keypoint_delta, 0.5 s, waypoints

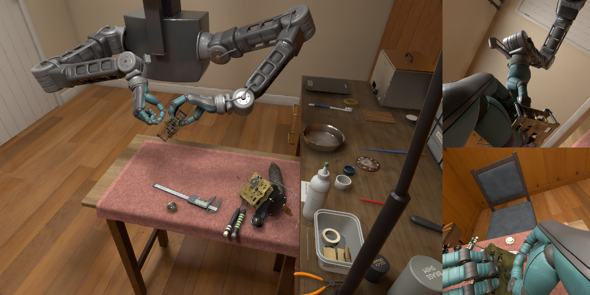R -191 489 786, 75 64 -18, -41 24 -88, 0, tips 18 38 106, 19 52 108, 6 43 67, -10 41 58. L -145 484 790, -73 64 -23, 68 70 -23, 22, tips 15 -26 124, 21 -61 126, 5 -64 125, -13 -62 121. Camera 1388, 0 61 80, 100 0 0

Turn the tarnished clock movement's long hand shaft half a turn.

R501499502509488489493513512t502515491i503486490m500501496r500502498 L500499500490490503510511496t500478493i499511496m500506497r500502499
